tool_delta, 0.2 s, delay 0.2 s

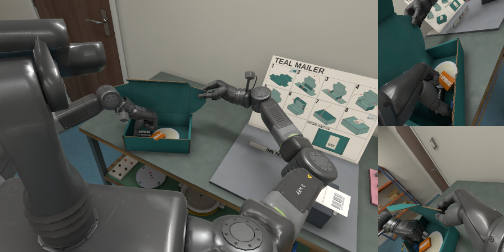R 56 460 732, -95 30 -10, -13 -9 99, 0, tips 15 39 124, 24 52 126, 7 53 125, -10 43 56, -22 42 51. L -134 599 652, 10 99 -5, -89 7 -45, 40, tips 15 15 122, 20 -41 65, 5 -40 64, -10 -40 66, -22 -39 60. Base. Camera 1441, 2 65 76, 100 -3 0

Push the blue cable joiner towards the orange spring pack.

R499500501500500500500t502515494i497490496m500497499r500499500l500500500 L501495506500500500499t501499501i500500500m500500500r500500500l500500500 B500500500
